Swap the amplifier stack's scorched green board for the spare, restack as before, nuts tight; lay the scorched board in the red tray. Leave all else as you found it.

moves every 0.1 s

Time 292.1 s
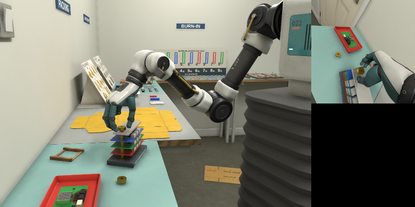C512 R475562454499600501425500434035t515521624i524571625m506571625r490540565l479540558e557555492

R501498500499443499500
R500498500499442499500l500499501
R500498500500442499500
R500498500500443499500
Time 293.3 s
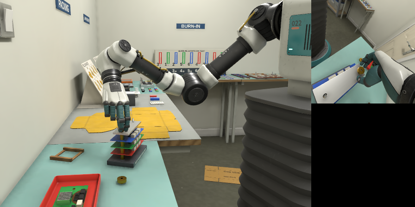C512 R475562454500600500533500405034t515522624i524571625m506571625r490540566l478539560e536539495

Rt500504500i500499500m500498500
Rt500503500i500497500m500497500
Ri500495500m500495500
Ri500496500m500495500
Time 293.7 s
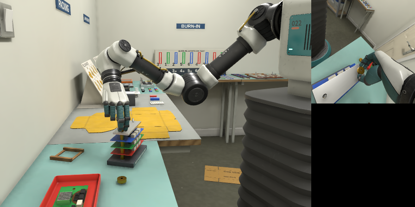C512 R475562454500600500533500405022t515527624i524565626m506564626r490540566l478539560e536539495

Ri500495500m500495500
Rt501505499i499498499m500498499r500500499
Rt501511497i499496498m500496497r500500497l501501498
Rt501515496i499494498m500494497
Ri499493498r500500497l501500497
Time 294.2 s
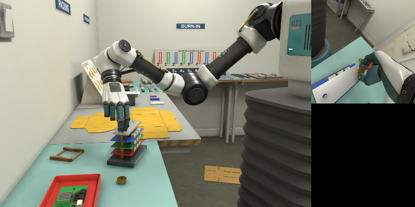C512 R475562454500600500533500405019t514530624i524564625m506563625r490540564l479540558e536539495

R502498500500511500500t501507498i499495499m500495498r500500497l501500497
R502498500501532500500r500500497
R502499500501550500500r500500497l500500498
R502498500500558501500t502509498i499494498r500500497l500500498
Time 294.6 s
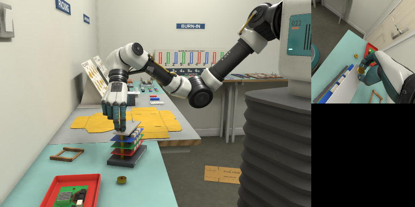C512 R475562454500600501489501401019t514529624i524564625m506563625r490540560l479539554e542543501

R502498500500558501500t502511498m500494498l500500498
R502499499500559501500t502512497i499493498r500501498l500501498
R501499499500557500500m500493497
R501498499500558500500r500501499l500501499
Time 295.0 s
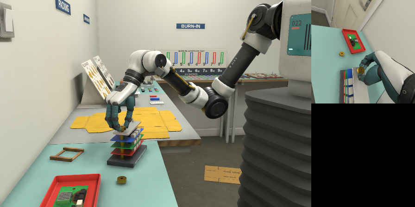C512 R475562454500600500423500436019t515529624i524564625m506562625r490540558l479540552e555553498

R501498499500557500500r500501499l500501499
R502499498501556500500
R501499498501557500500
R501498498501558500500t502513496m499495498r499501499l500501499
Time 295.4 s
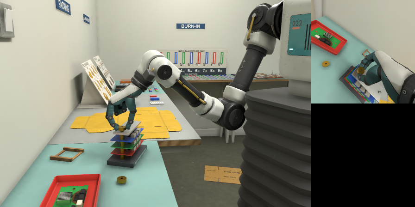C512 R475562454500600499400500506019t514529624i524563625m506562625r490541557l478541551e563557474

R501498498501558500500
R501498498501558500500
R500498498501559499500
R500498498501559499500
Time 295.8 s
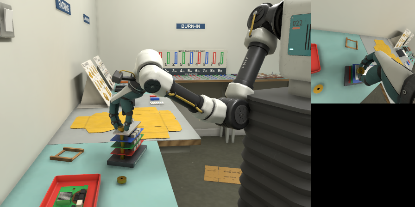C512 R475562454500600499432501573019t514529624i524563625m506562625r490542556l478542551e562552457

R500498498501551500500
R500498499501531500500
R500498499501512500500
hold
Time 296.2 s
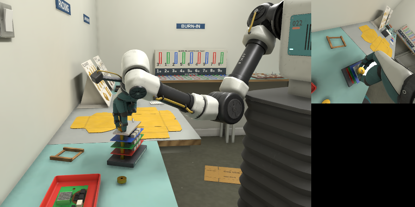C512 R475562454499600500464500593019t513528624i524562625m506562625r490542556l478542551e554546453

hold
R500498499500498499500t504512498i499496499m500496499r500501500
R500498499500493499500t502505499i500498499m500498499
R500498499500476500500t500499500i500501500m500501500r500499500
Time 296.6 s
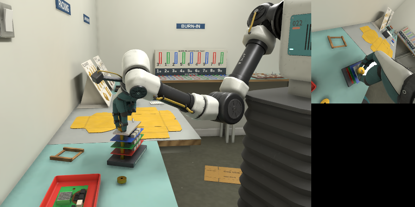C512 R475562454500600500458500591020t513528624i524563625m505562625r490542556l478542551e555547453

R501498499500457500500t500497500i500503500m500503500r500499500
R502499499500445500500t500496500i500505500m500505500
R502498500500442500500t500494500i500507500m500508500r500499502l500498503
R502498500500442500500t501496500r500499506l500499503
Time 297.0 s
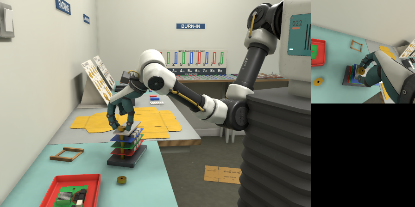C512 R475562454500600500409500542032t513522624i524569625m505570625r490541557l478541552e563554460

R502498500500443501500m501504500r500500505l501498506
R501499500500444501500t501500500r500500503l501500503
R501499500500444500500t501500500i500501500r500500502l500500503
R501498500500444500500r500500502l500500502
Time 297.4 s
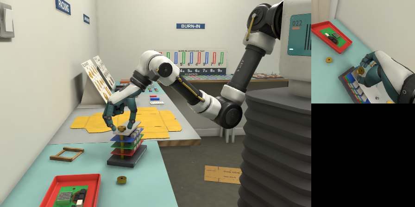C512 R475562454500600501405500468035t514522624i524571625m506572625r490541562l478540557e562557479

R502498499500445499500r500500502
R502499499500445499500r500500502
R501498500499443499500r500500502l500500501
R501498500499444499500r500500502
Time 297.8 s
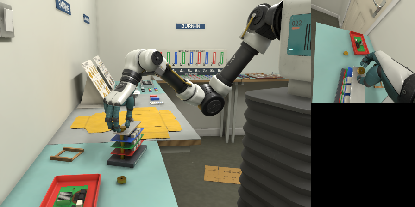C512 R475562454499600501452500412035t515521624i524572625m506572625r490541565l478540558e552551500

R500498501499443499500
R500498500500443499500l501499501
R500498500500444499500
R501497498499459500500
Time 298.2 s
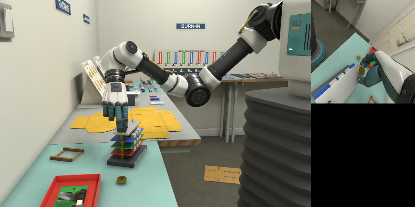C512 R475562454500600501524501403035t515521624i524572625m506572625r490540566l479539560e539541498

R501498499499480500500
hold
hold
hold
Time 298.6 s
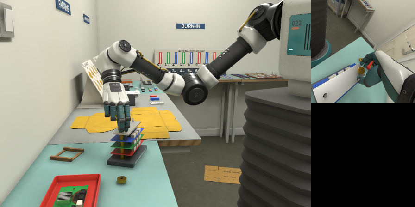C512 R475562454500600500533500406035t515521624i524572625m506572625r490540566l479539560e536539495

Rt500509500i500492500m500491500
Rt500511500i500489500m500489500
Rt500503500i500497500m500498500
Rt501503499i499500499m500500499r500500499l500500499
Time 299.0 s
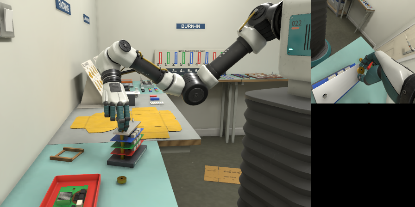C512 R475562454500600500533500405023t515528624i524566625m507566625r490540566l479539560e536539495

Rt501509497i499498499m500497498r500500497l500500497
Rt501513497i499495499m499495498
R502498499500508500500t501511497r500500497l501500497
R502498499500528500500t501511497i499493498m500494498r500500497
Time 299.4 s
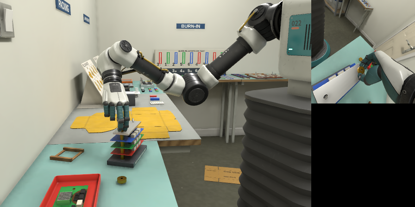C512 R475562454500600500526500404020t515530624i523565625m506565624r490540562l479539556e536540495

R502498499500547500500l501501498
R502498500500556500500t501512497r500500497l500501498
R502498499500557500500l500500498
R501498499500558500500r500501497l500500498
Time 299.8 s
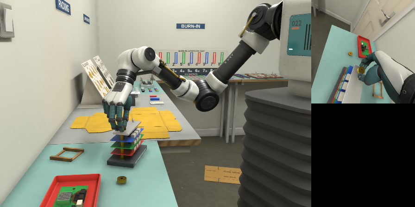C512 R475562454500600500455500410020t514530624i523565625m507565624r490540559l479540553e548547504

R501498498500558501500
R501498498500557501500
R501498498501557500500r500501498l500501499
R500499499501556500500
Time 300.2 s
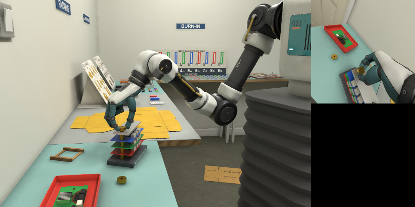C512 R475562454500600499406500466020t514530624i523564625m507564624r490542557l479541552e560557487

R500499499501555500500
R500499499501556500500t502513496i500495499m499495499r499501499l500501499
R500499499501558499500
R500499499501558499500
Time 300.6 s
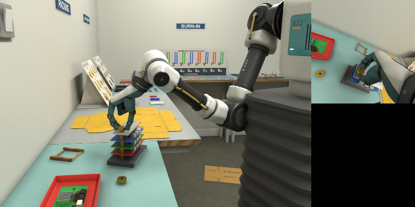C512 R475562454500600499408500539019t514529624i524564625m506564625r490542556l478542551e564556464

R500499499501558499500
R500499499501559499500
R500498499501554499500
R500498499501536500500
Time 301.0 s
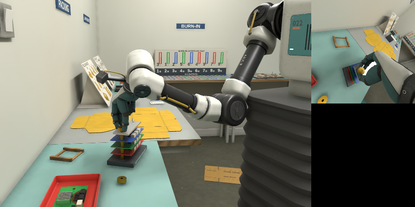C512 R475562454499600500457500591019t514529624i524563625m506564625r490543556l478542551e557548454

hold
hold
Rt505514496i499497499r500501500
Rt504513497
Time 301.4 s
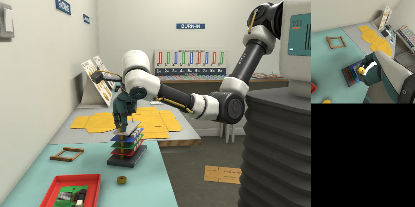C512 R475562454499600500464499593019t514529624i524563625m506564625r490543556l478542551e555547452

R501498500500499499500t502506499i500499500m500498499
R501498500500497499500t499500500i501500500m500501500r500499500
R501499500500483499500t499498500i500502500m500503500
R501499499500464499500t500496500i500504500m500505500
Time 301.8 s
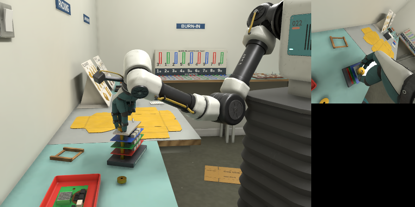C512 R475562454499600500451500587024t513526624i524564625m506566625r490542556l478542551e556547453

R502499500500449499500t501495500i500506500m500506500r500499502l500499502
R502498500500444500500i500506500m500505500r500499504l500499503
R502498500500442500500t501498500l501497504
R501499499500442500500t501499500r500499506l501499505
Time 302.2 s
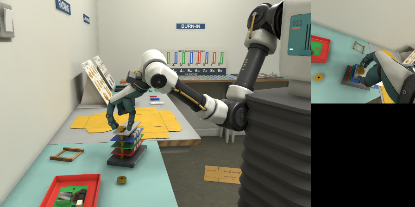C512 R475562454500600500405500531034t514522624i524571625m506571625r490541560l478539555e564555462

R501499500500443500500
R501498500500444500500r500500504l500500503
R501498500500445500500r500500502
R502498499500445500500r500500502l500500502
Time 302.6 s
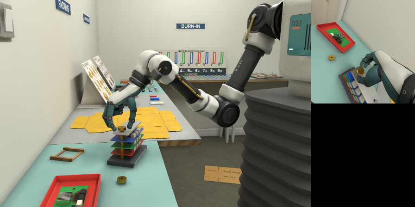C512 R475562454500600501409500459035t515522624i524571625m506572625r490540565l478539558e561557483

R502499499499445500500
R502499499499444499500
R501499500499444499500
R500498501500443499500
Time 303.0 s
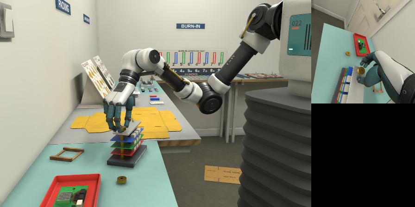C512 R475563454499600501461500408035t515522624i524571625m506572625r490540566l478539560e551549502

R500498501500442499500
R500498500500442499500
R501498499499452499500
R501497498499472499500
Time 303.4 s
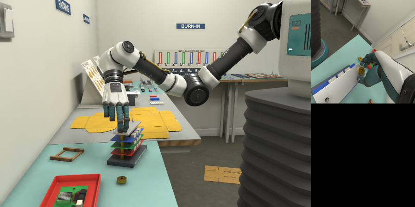C512 R475563454500600500529500404035t515522624i524571625m506572625r490540566l478539560e538540496

hold
hold
hold
Rt500505500i500497500m501496500
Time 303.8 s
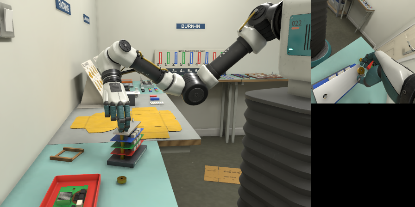C512 R475562454500600500533500405034t515522624i524571625m506571625r490540566l478539560e536539495

Rt500512500i500490500m501489500
Ri500490500
Rt501504499i499499500m500499499
Rt501508497i499500499m499498498r500500498l501500498
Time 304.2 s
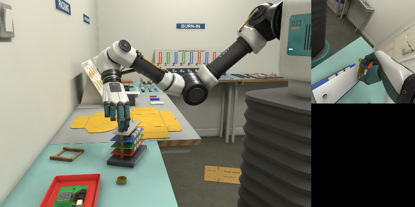C512 R475562454500600500532500405022t515529624i524565625m507565625r490540566l478539560e536539494

Rt501509497i499499499r500500497
R501498500500502501500r500500497l501500497
R501498500500519501500i500496499m500496499r500500497
R502499500500540500500r500500497l501500498
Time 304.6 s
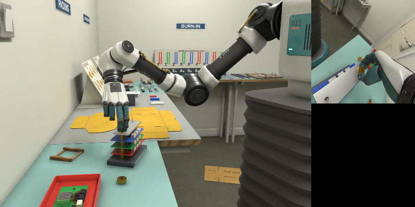C512 R475562454500600500518500402020t515530624i524565625m506565625r490540562l479540556e537540496

R502499500500554500500t500507498r500500497l500500498
R502498499500558500500t500508498m500495498r500500497l500500498
R501498499500558500500t501509498i499495499l500500498
R501499498500558500500t501511497m500494498r500501497l500501498
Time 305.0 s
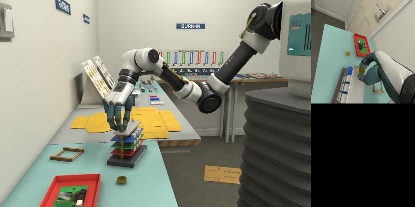C512 R475562454500600500445500416020t514530624i524564625m506565624r490540559l479540554e550549503

R501499498500558500500t501512497l500501498
R501498499500556500500l500501498
R501499499501556500500r500501499
R500499499501555500500t502512497l500501499
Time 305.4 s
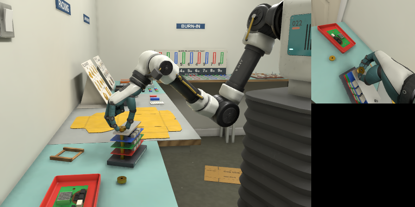C512 R475562454500600499403500476019t514530624i524564625m506564625r490541557l478541551e561557484

R500499499501557500500
R500499499501557499500r499501499
R500499499502558499500
R500499499502559499500
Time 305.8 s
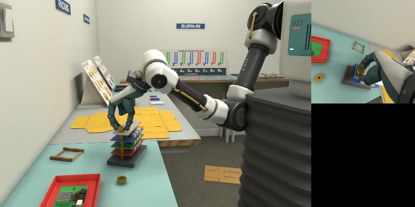C512 R475562454500600499413500549019t514530624i524564625m506564625r490542556l478542551e564555462

R500499499501558499500
R500498499501558499500
R500498499501544500500
R500498500501523500500t504513496r500501500
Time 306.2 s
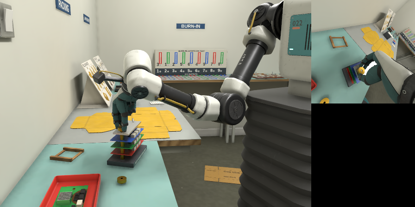C512 R475563454499600500462500592019t513530624i524563625m506564625r490542556l478542551e556547453

R501498500
hold
hold
R500498500500498499500t502509498i499498499m500497499
